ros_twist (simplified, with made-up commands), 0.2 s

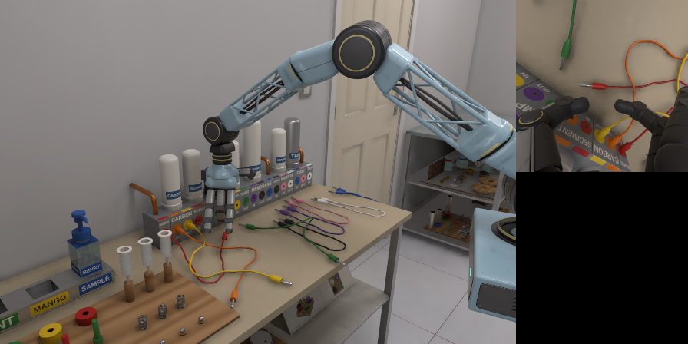R 856 39 879, -3 5 -100, -43 90 6, 39, tips 0 -32 158, 30 125 157, 0 30 160, -30 124 157. Base. Camera 244 987 1415, 43 -84 -33, -89 -46 0

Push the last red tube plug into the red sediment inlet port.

twist: {linear: {x: 0.009, y: -0.009, z: -0.090}, angular: {x: 0.00, y: 0.00, z: 0.11}}
gripper: {position: 0.040}
thumb: {thumb_x: 0.000, thumb_y: 0.000, thumb_z: 0.000}
index: {index_x: 0.000, index_y: 0.000, index_z: 0.000}
middle: {middle_x: 0.000, middle_y: 0.000, middle_z: 0.000}
ring: {ring_x: 0.000, ring_y: 0.000, ring_z: 0.000}
cmd_vel: {linear: {x: 0.000, y: 0.000}, angular: {z: 0.00}}
